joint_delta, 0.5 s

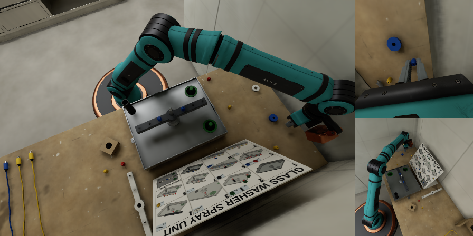R joints -51 32 66 0 81 44, 637 700 36, 0 0 -100, -11 99 0, 15. Camera 725 220 712, -36 6 -93, 29 95 -6

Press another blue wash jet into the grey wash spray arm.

R500500490500511500485
